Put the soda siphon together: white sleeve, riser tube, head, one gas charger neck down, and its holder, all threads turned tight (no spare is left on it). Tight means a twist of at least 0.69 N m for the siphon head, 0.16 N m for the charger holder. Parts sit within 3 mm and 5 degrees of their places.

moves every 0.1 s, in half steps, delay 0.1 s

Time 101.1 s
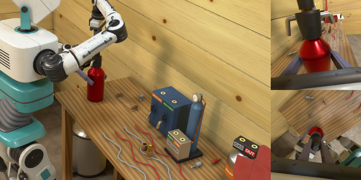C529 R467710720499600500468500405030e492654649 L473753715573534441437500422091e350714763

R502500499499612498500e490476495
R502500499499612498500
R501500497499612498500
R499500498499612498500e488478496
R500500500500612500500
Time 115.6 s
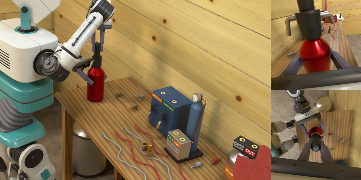C529 R467711719500600500594500534030e476631646 L473753715573534440436500423091e350714763

hold
R500500500500496500500
R500500500500472500500
R500500500500448500500
R500500500500442500500e513510500
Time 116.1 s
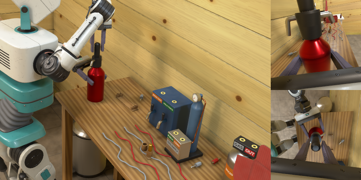C529 R467711720500600500589500546042e478632646 L473753715573534441437500422091e350714763

R500500500500448500483
R500500500500468500500
hold
hold
R500500500500500500500
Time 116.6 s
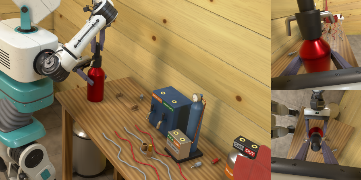C529 R467711720500600500570500571032e479634646 L473753715573534441437500422091e350714763

hold
R500500500500502500500
R500500500500516500494
R500500500500528500500
R500500500500530500500
R500500500500524500500
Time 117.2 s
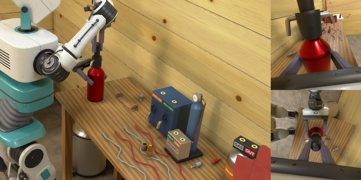C529 R467711719500600500577500564031e479633646 L473753715573534440436500423091e350714763

hold
R500500500500506500500
hold
hold
R500500500500502500522 L500500500500498500537
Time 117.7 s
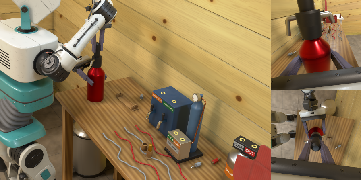C529 R467711719500600500583500555030e478633646 L473753715573534440436500423091e350714763

hold
hold
hold
hold
hold
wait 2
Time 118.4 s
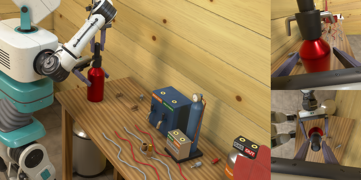C529 R467711719500600500584500555052e478633646 L473752715573534441437500422128e350714763

hold
hold
R500476500e489490497 L480492517
R500452500 L462482531
R498436501 L450474542
R501434496 L447474543
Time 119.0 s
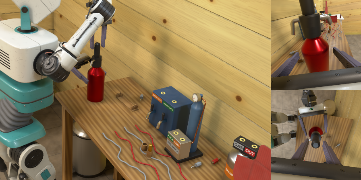C529 R467702719500600500584500555052e476630645 L466749721573534441437500422128e343712763

R512436471 L443474546e444476502
R525440441 L443468546e446472501
R536452410 L442442548e444460502
R544466391 L444414548
R547474381e530488387 L452388545
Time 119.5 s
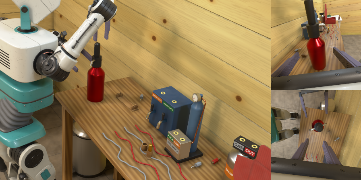C529 R475688702500600501584500555052e481625626 L450735734573534441437500422128e327702764

R546480384e527500390 L460380538
R540484396e536520406 L462392538
R535488415e533528426 L463414540
R526492439 L466448538
R518496458 L470476531
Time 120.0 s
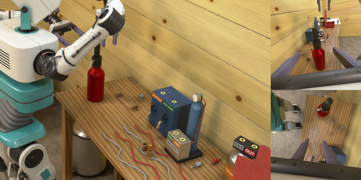C529 R485684676500600501584500555052e488628602 L440710745573534441437500422128e318692763

R510498478 L482492516
L496498506
hold
hold
hold
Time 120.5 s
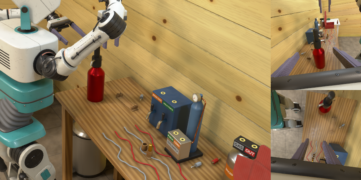C529 R486683674500600500584500555052e489629600 L437709747573534441437500422128e317692762

hold
hold
hold
hold
hold
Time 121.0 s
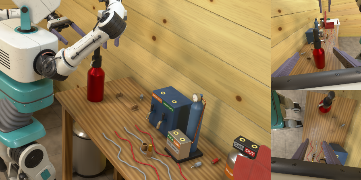C529 R486684674500600500584500555052e489629600 L437709747573534441437500422128e317692762

hold
hold
hold
hold
hold
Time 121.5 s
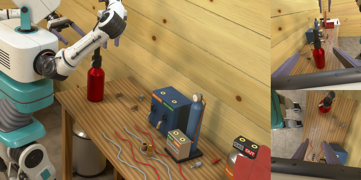C529 R486684674500600500584500555052e489629600 L437709747573534441437500422128e317692762

done
